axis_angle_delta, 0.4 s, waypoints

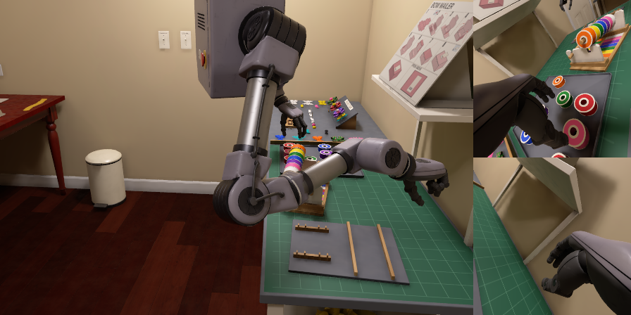R 410 -310 217, 42 0 -91, 88 25 41, 30, tips 15 24 124, 22 69 125, 5 69 126, -11 40 66, -27 38 59. L 367 498 111, 9 -12 -99, -54 82 -15, 73, tips 15 -2 124, 24 -90 126, 5 -91 125, -11 -40 66, -27 -38 60. Base. Camera -234 -1056 670, 20 90 -38, 98 -22 0

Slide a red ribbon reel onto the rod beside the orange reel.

right position: 0.0 0.0 0.0; thumb: 0.0 0.0 0.1; index: 0.0 0.0 0.0; ring: 0.0 0.0 -0.1; little: 0.0 0.0 0.0
left position: 1.7 7.5 -1.9; rotation: 0.76 -0.62 -0.18 22.0; gripper: 7.3; thumb: 0.0 0.0 0.0; index: 0.0 0.0 0.0; middle: 0.0 0.0 0.0; ring: 0.0 0.0 -0.1; little: 0.0 0.0 0.0
base: 0.0 0.0 0.0
